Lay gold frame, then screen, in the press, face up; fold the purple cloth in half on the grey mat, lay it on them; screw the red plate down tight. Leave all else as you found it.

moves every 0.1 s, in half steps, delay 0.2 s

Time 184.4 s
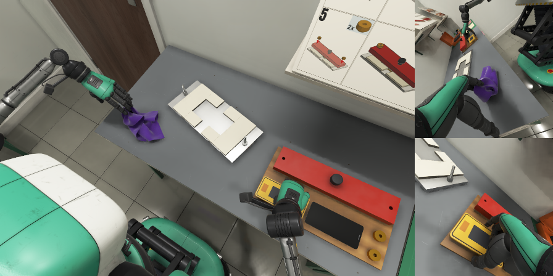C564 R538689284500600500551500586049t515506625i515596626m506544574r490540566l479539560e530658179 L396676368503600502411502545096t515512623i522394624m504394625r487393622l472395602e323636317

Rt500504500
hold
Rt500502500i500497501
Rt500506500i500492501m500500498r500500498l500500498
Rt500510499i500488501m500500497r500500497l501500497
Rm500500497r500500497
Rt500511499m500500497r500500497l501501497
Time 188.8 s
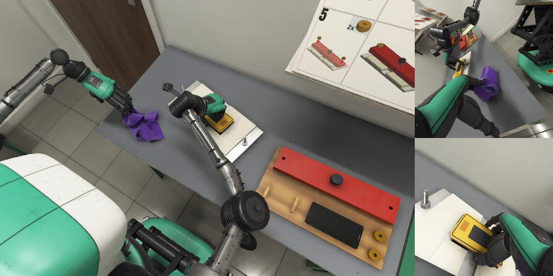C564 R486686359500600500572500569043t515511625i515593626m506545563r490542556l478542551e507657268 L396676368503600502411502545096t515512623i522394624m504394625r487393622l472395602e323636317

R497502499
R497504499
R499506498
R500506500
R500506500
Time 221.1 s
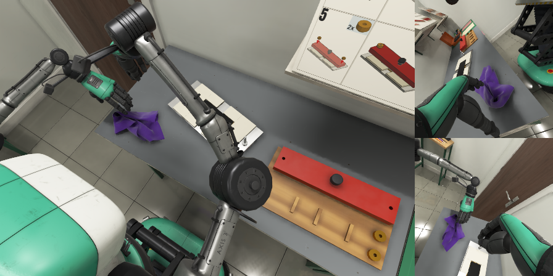C564 R443613346501600500438501579000t515544624i521554626m504550625r487551622l472553609e503613276 L396676368503600502411502545096t515512623i521396625m504394626r487393621l472396602e323636317

hold
hold
hold
Ri500498499
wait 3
R494524499500512500500
R489550497500528500500t500496500i500503500m500505500r500506500l499506501
R485576495502544499500t499483501i501514501m500513501r500518501l499513501
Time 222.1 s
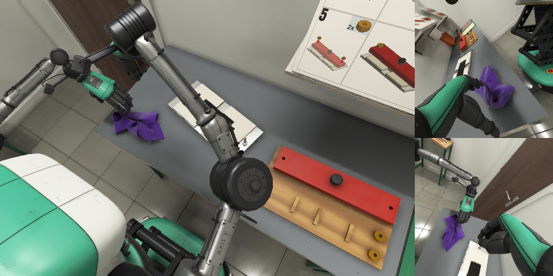C564 R443614346500600500438500579000t515544624i522554626m504550625r487551622l472553609e503613276 L396676368503600502411502545096t515512623i521396625m504394626r487393621l472396602e323636317

R481594493502554499500t499473501i500519501m499523502r500522501l500524500
R479604492502560499500t500477500i499519500m500522500r501514499l501516500
R475606494502562499500r501510499l501509499
R475606494502562499500i499505499r500507499l501506499e481524512
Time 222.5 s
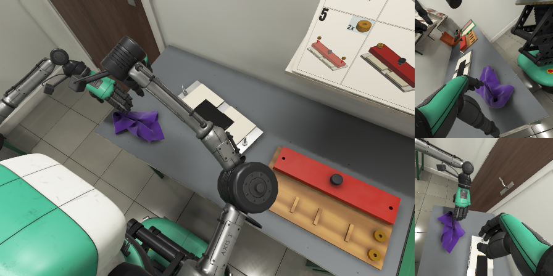C564 R441626346501600500459500591012t515534625i522563626m504559626r487563623l471562611e507620275 L396676368503600502411502545096t515512623i521396625m504394626r487393621l472396602e323636317

R477606493499560498500t500499500e472518515
R477606493499560498500r500502500e464500518
R477604493502560499500e458484519
R482594494503554498500e453496520
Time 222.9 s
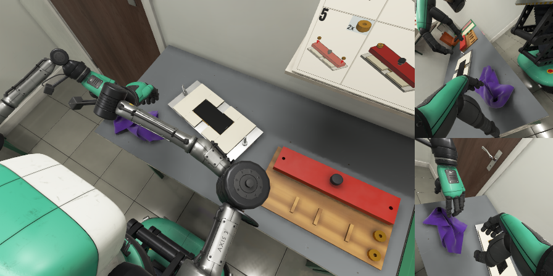C564 R436649345502600500503499600046t515516624i521577626m504577625r488577622l472578610e504626277 L396676368503600502411502545096t515512623i521396625m504394626r487393621l472396602e323636317

R488584496501542497500e456518516
R491574496500524500500e470536509
R496564498e488542503
R499554498
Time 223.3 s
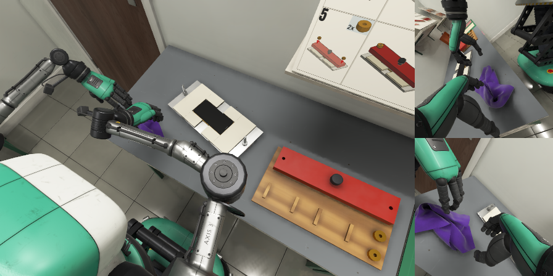C564 R432670344503600500543498590046t515516625i521577626m504577625r488578622l473580609e494626281 L396676368503600502411502545096t515512623i521396625m504394626r487393621l472396602e323636317

R500544500
R500526500
hold
hold
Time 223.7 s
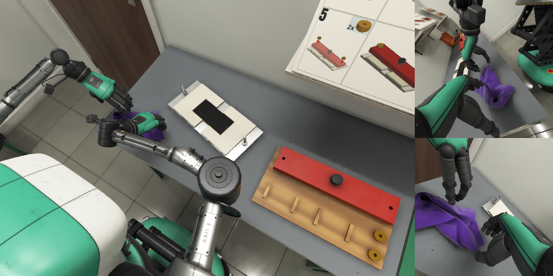C564 R431685343503600500549498587046t515516625i521577626m504577625r488578622l473580609e493633281 L396676368503600502411502545096t515512623i521396625m504394626r487393621l472396602e323636317

hold
hold
R497508499
R496518498e494520499
R496522498499502498500e492528498
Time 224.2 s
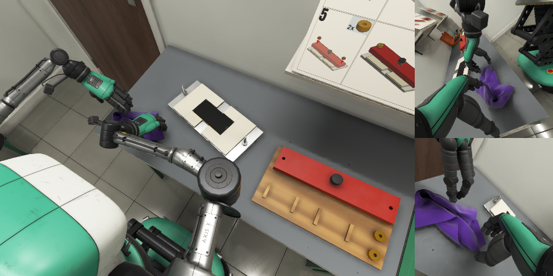C564 R431686344503600500549498587046t515516625i521577626m504577625r488578622l473580609e493634281 L396676368503600502411502545096t515512623i521396625m504394626r487393621l472396602e323636317

R497518499e494526499
hold
R500502500
hold
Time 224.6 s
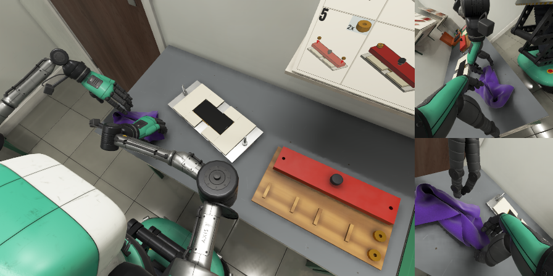C564 R430690343504600499549499587046t515516625i521577626m504577625r488578622l473580609e492638281 L396676368503600502411502545096t515512623i521396625m504394626r487393621l472396602e323636317

hold
R502500499
R502504499498500501500
R502508499497498502500
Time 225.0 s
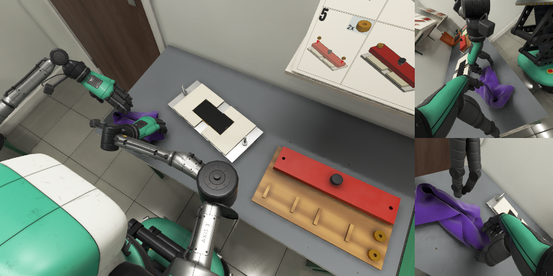C564 R430690343504600500550498587046t515516625i521577626m504577625r488578622l473580609e491639281 L396676368503600502411502545096t515512623i521396625m504394626r487393621l472396602e323636317

R503508501
R500506500
R500506500
R500508500
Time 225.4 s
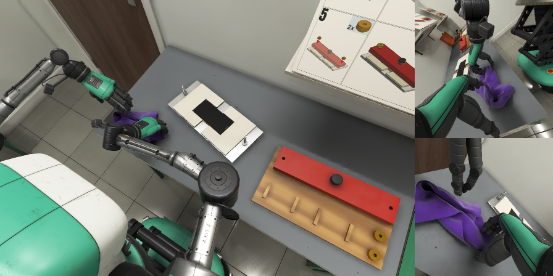C564 R431692343503600498549500587046t515516625i521577625m504577625r488578622l473580609e492640281 L396676368503600502411502545096t515512623i521396625m504394626r487393621l472396602e323636317

hold
R499506498i501501500
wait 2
Rt501500500m500501500
R500506500
Rt500503500i500498500m500498500r500497500l500498500
R501506502500500500500t500509500i500492500m500492500r500492500l500492500
R502504503t500512500i500488500m500488500r500488500l500489500
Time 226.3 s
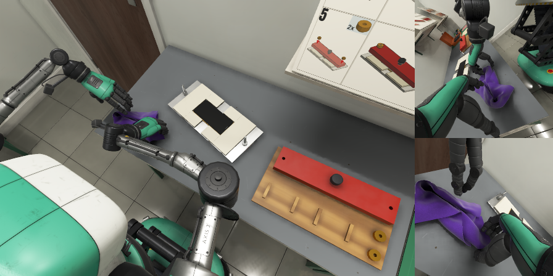C564 R431692343503600498549500587046t515516625i521577625m504577625r488578622l473580609e492640281 L396676368503600502411502545096t515512623i521396625m504394626r487393621l472396602e323636317

R502504503500502500500t500513500i500488500m500488500r500489500l500489500
R503506505t500509499i500494500m500495500r500495500l500495500
R503506505t501507499i500495500m500497500r500497500l500496500
R504504507i500497499r500495500l500495500
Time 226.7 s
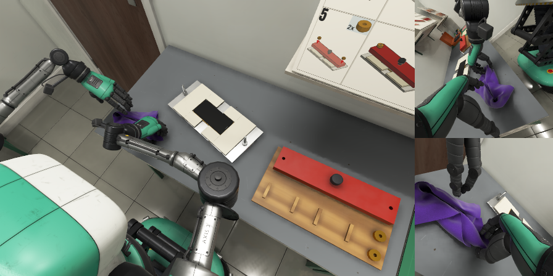C564 R431692344503600499550500587028t514522625i521567626m504565625r488565622l472568609e492640281 L396676368503600502411502545096t515512623i521396625m504394626r487393621l472396602e323636317

R503504505t501511497i500495498m500498499r500494500l500494500
R503504505t501515496i500494498m500496499
Rt502515496i500494499m500496499
R502502503l500499500
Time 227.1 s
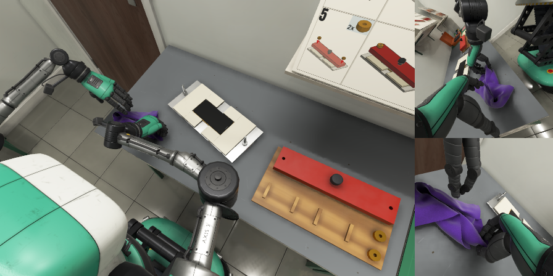C564 R431692345503600499550500587016t515531623i521562624m504562625r488560622l472562609e492640281 L396676368503600502411502545096t515512623i521396625m504394626r487393621l472396602e323636317

R502502503i500497500m500498500r500498500l500498500
R502504503t500499501r500497500l500497500
Rt499496502i500500501
Rt499495502i500501501r500498500l500498500
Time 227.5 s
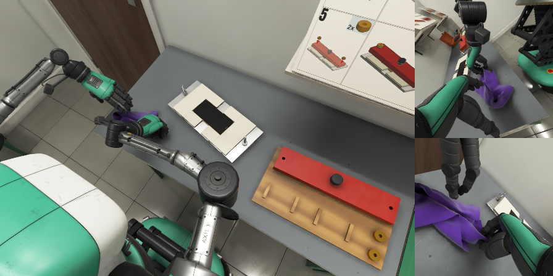C564 R432692346503600499550499587000t517542621i521556624m504558624r488558622l472559609e492640281 L396676368503600502411502545096t515512623i521396625m504394626r487393621l472396602e323636317

Ri500502501m500501501r500498500l500498500
Rt500497501
hold
Rt500503499i500500501m500499500r500499500
R500502500t501509497i500497499m500498499
Rt501510497i500496499m500497499l500499500
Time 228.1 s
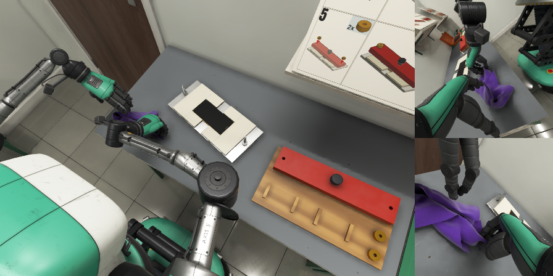C564 R432692346503600499550499587004t516537623i521556624m504557624r488554622l472556609e492640281 L396676368503600502411502545096t515512623i521396625m504394626r487393621l472396602e323636317

Rr500499500
hold
Rt500507498m500497500
Ri500496499l500499500
Rr500499500
Rt501510497i499494498m501496499l500498500
R499490498t501512496i499493498r500498500
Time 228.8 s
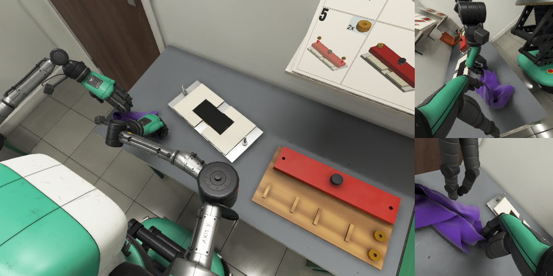C564 R432692346503600499550499587000t516541622i521555624m504555625r488553622l472555609e492640281 L396676368503600502411502545096t515512623i521396625m504394626r487393621l472396602e323636317

R499474498m500495498
R500460500t501513495i500492497
R502454499m500494498r500499500l501499500
R502458499i500491497
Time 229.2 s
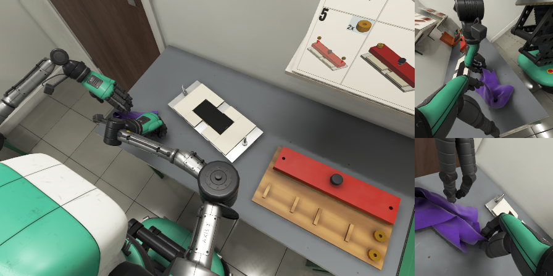C564 R432690346503600499550500587000t516541623i521555625m504555625r488551622l472553609e492639281 L396676368503600502411502545096t515512623i521396625m504394626r487393621l472396602e323636317

R500466500
R498478501i499491497r500499500l500499500
R500490500t501513495
hold
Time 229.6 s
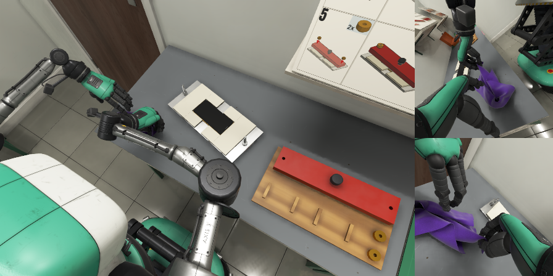C564 R432680346503600499550500587000t516542623i522555625m504552624r488550622l473552609e492636281 L396676368503600502411502545096t515512623i521396625m504394626r487393621l472396602e323636317

Rm500497499l500499500
Rr500499500
R502498499500498500500 L500496500500498500500
R511482495501494502500i499490496m501497498e520484495 L499480503498488501500
R524462492501490502500e536464489 L499462503498478501500
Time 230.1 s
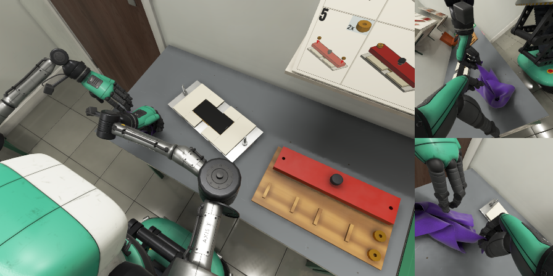C564 R432680346503600499550500587000t516542623i521555625m504552625r488549622l472551609e492635281 L396676368503600502411502545096t515512623i521396625m504394626r487393621l472396602e323636317

R533446489501484502500e549450484 L500450504498472504500
R535440485502482503500t501514495e556458479 L504450502498470504500
R536436487500480504500e553470476 L514456500498468501500
R536434489499480503500 L527464497498466501500
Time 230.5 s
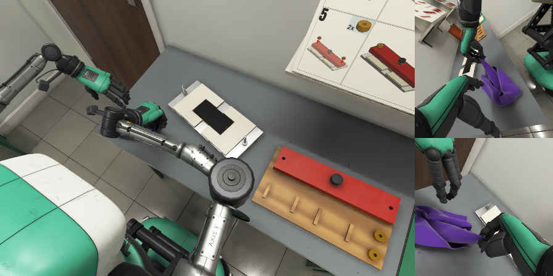C564 R437673345502600500543499590000t516542623i521555625m504552624r488548622l472551609e499629279 L396669369501600501405501532096t515512623i521396625m504394626r487393621l472396602e321632316

R531430493501480502500 L534474493500470500500
R526430493500478500500 L534484490500476500500
R518426496498478501500m500496498 L522492493500486500500
R513424499498476501500
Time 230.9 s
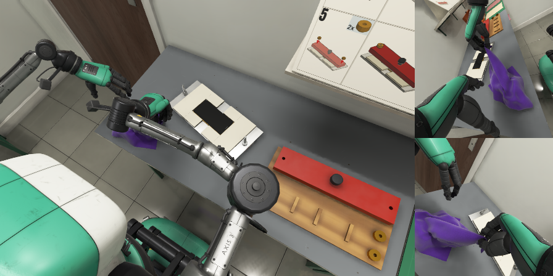C564 R444657343500600501528499596000t516543623i521555625m504552625r488548622l472551609e509623274 L401661368500600500400500507096t515512623i521396625m504394626r487393621l472396602e320628315

R508424502500476500500e510468489
R506424501500478500500
R507424500500478500500 L500498500
R508424502500478500500
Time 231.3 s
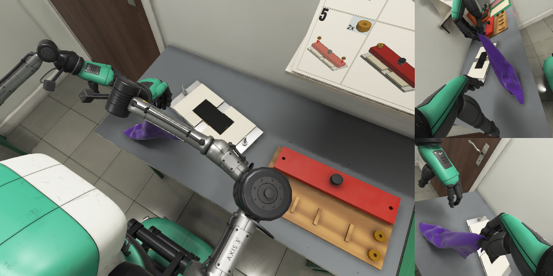C564 R447641342500600500510500599000t516543623i521555625m504552625r488548622l472551609e513618271 L403661368500600500400500503096t515512623i521396625m504394626r487393621l472396602e320629315

R507424503500478500500
R506426501500478500500
R504440500501482502500
R504454500501486502500
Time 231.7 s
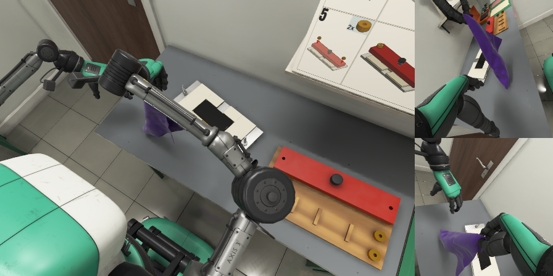C564 R448625343500600500494500600000t516543623i521555625m504552625r488548622l472551609e513612270 L403660368500600500400500503096t515512623i521396625m504394626r487393621l472396602e321629315

R503476501 L500500500
R500492500500498500500
hold
hold
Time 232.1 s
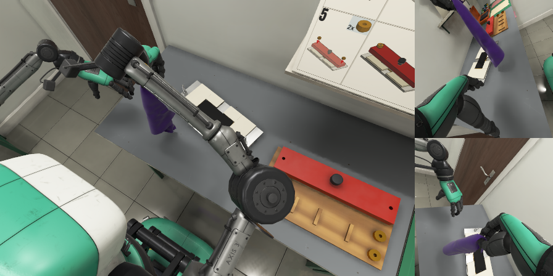C564 R449617343499600500485500599000t516543623i521555625m504552625r488548622l472551609e512609270 L403660368500600500400500503096t515512623i521396625m504394626r487393621l472396602e321629315

hold
hold
hold
hold
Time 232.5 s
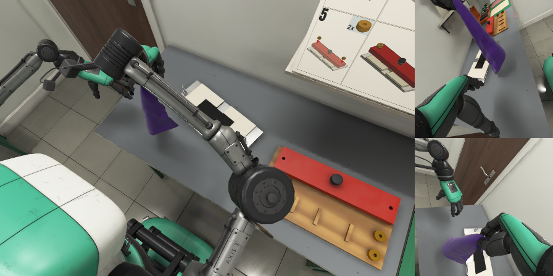C564 R449617343499600500485500599000t516543623i521555625m504552625r488548622l472551609e511609270 L403661368500600500400500503096t515512623i521396625m504394626r487393621l472396602e321629315

hold
hold
hold
hold
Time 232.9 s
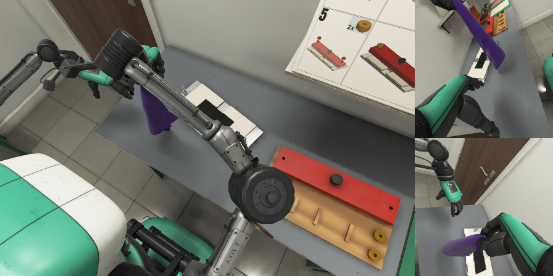C564 R449617343499600500485500599000t516543623i521555625m504552625r488548622l472551609e511609270 L403661368500600500400500503096t515512623i521396625m504394626r487393621l472396602e321629315

hold
hold
hold
hold
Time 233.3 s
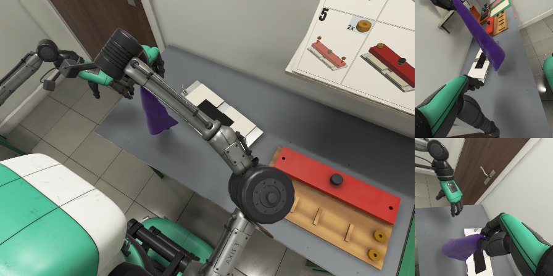C564 R449617343499600500485500599000t516543623i521555625m504552625r488548622l472551609e511609270 L403661368500600500400500503096t515512623i521396625m504394626r487393621l472396602e321629315

hold
hold
hold
hold
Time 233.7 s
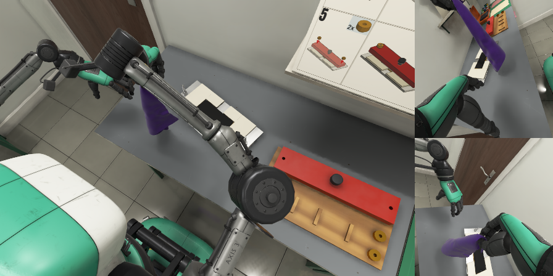C564 R449617343499600500485500599000t516543623i521555625m504552625r488548622l472551609e511609270 L403661368500600500400500503096t515512623i521396625m504394626r487393621l472396602e321629315

hold
hold
hold
hold
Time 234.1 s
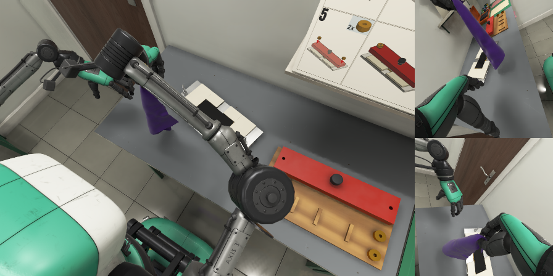C564 R449617343499600500485500599000t516543623i521555625m504552625r488548622l472551609e511609270 L403661368500600500400500503096t515512623i521396625m504394626r487393621l472396602e321629315

hold
hold
hold
hold
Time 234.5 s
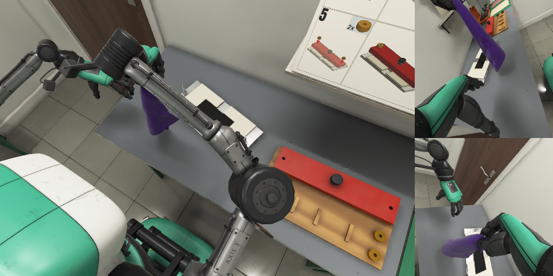C564 R449617343499600500485500599000t516543623i521555625m504552625r488548622l472551609e511609270 L403661368500600500400500503096t515512623i521396625m504394626r487393621l472396602e321629315

hold
hold
hold
hold
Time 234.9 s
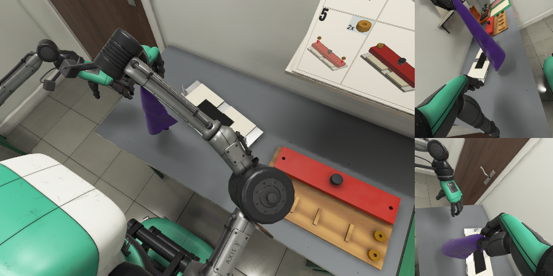C564 R449617343499600500485500599000t516543623i521555625m504552625r488548622l472551609e511609270 L403661368500600500400500503096t515512623i521396625m504394626r487393621l472396602e321629315

hold
hold
hold
hold
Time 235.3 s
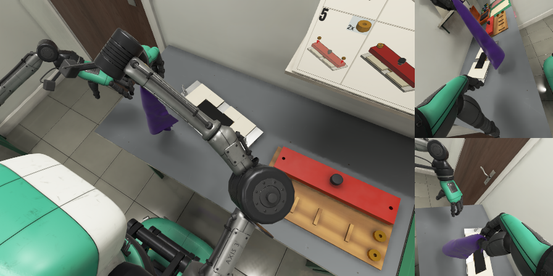C564 R449617343499600500485500599000t516543623i521555625m504552625r488548622l472551609e511609270 L403661368500600500400500503096t515512623i521396625m504394626r487393621l472396602e321629315

R494498501500486500500 L487490510500506500500
R486500504500474500500 L474478523502512499500
R483502506500468500500e496506505 L467474530502514499500
R482500504500466500500 L467474530500516500500
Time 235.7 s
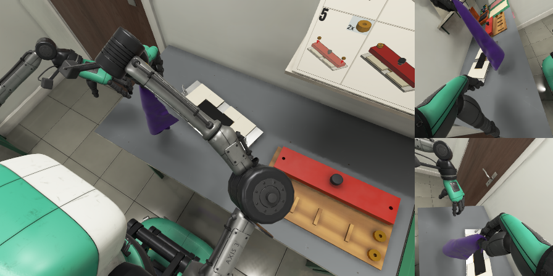C564 R448617343499600500479499598000t516543623i521555625m504552625r488548622l472551609e511609270 L401659369500600500400500506096t515512623i521396625m504394626r487393621l472396602e321630316

R482500502500464500500 L471476525498516501500
R483500503500464500500 L476480522498514501500
R482500504500464500500 L485488514
R480500503500464500500
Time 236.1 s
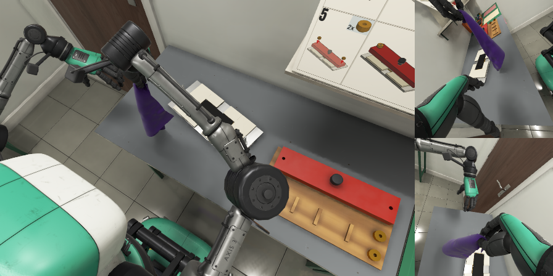C564 R444617344500600500454500589000t516543623i521555625m504552625r488548622l472551609e510611272 L395654375501600500402501517096t515512623i521396625m504394626r487393621l472396602e326636320

R480500503501466502500
R482502504501466502500
R482502504500464500500
R482502504500464500500e479490508
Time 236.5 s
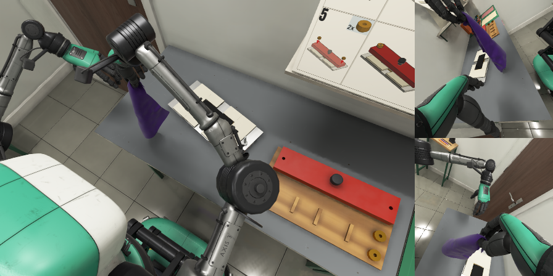C564 R440617345499600500433499574000t516543623i521555625m504552625r488548622l472551609e506613275 L394653377500600500402500519096t515512623i521396625m504394626r487393621l472396602e328638322

R480500503500466500500e482480504
R483500503500466500500e478478507
R483502503500468500500e479482504
R486500504500474500500e479482504
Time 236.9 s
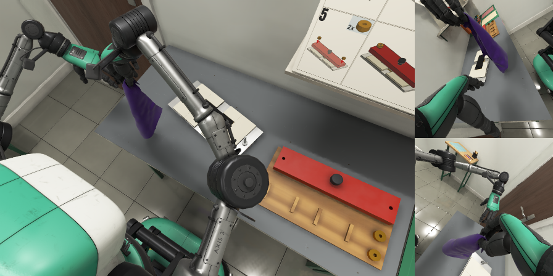C564 R436618346500600500416500554000t516543623i521555625m504552625r488548622l472551609e502612276 L394653377500600500402500519096t515512623i521396625m504394626r487393621l472396602e328637322

R491498501502484499500e488488500
hold
hold
hold
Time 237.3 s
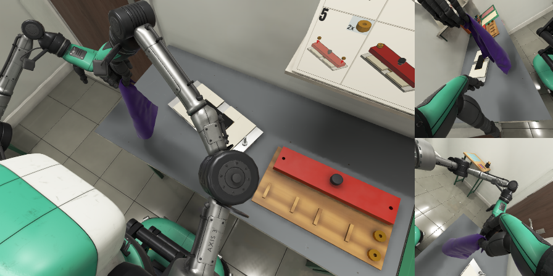C564 R434618346500600500408500540000t516543623i521555625m504552625r488548622l472551609e498608277 L394653377500600500402500519096t515512623i521396625m504394626r487393621l472396602e328637322

hold
hold
L497498499
hold
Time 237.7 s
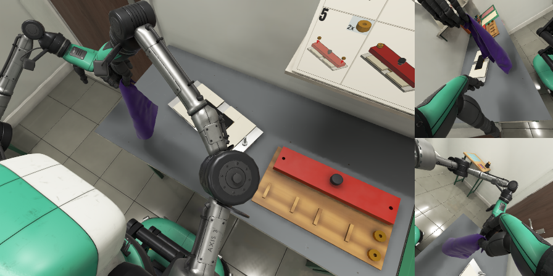C564 R434618346500600501408500540000t516543623i521555625m504552625r488548622l472551609e498608277 L394653377500600500402500519096t515512623i521396625m504394626r487393621l472396602e328637322

hold
hold
hold
hold
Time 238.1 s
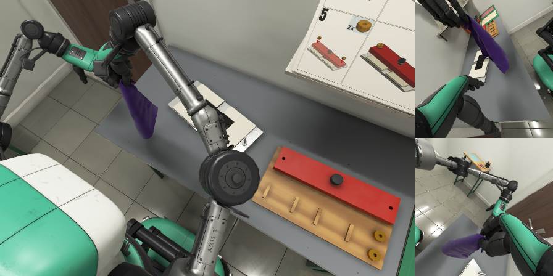C564 R434618346500600501408500540000t516543623i521555625m504552625r488548622l472551609e498608277 L393653377500600500402500519096t515512623i521396625m504394626r487393621l472396602e328637322

hold
hold
hold
hold
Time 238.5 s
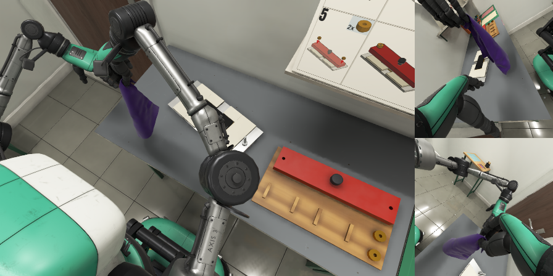C564 R434618346500600501408500540000t516543623i521555625m504552625r488548622l472551609e498608277 L393653377500600500402500519096t515512623i521396625m504394626r487393621l472396602e328637322

hold
hold
hold
hold
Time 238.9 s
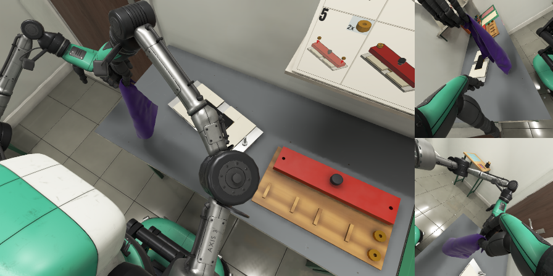C564 R434618346500600501408500540000t516543623i521555625m504552625r488548622l472551609e498608277 L393653377500600500402500519096t515512623i521396625m504394626r487393621l472396602e328637322

hold
hold
hold
hold
